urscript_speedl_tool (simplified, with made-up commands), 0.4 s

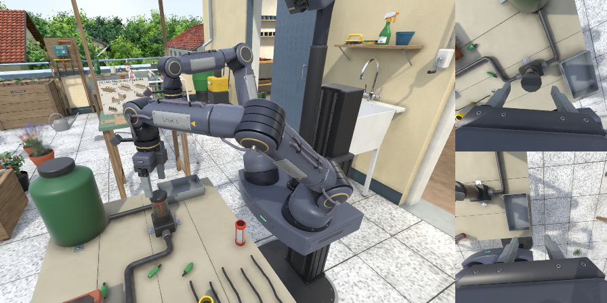R -197 310 823, 0 100 0, -43 0 90, 54. L -222 391 568, 0 100 0, 11 0 99, 85. Base. Camera 1386, -1 45 89, 100 1 0

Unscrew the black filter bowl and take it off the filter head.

right: speedl(in_tool([0.000, 0.000, 0.000, 0.00, 0.00, 0.00]), a=5)
right: rq_move(130)
left: speedl(in_tool([-0.004, 0.000, 0.112, 0.00, 0.00, 0.00]), a=5)
left: rq_move(88)
set_base([0.000, 0.000, 0.000])
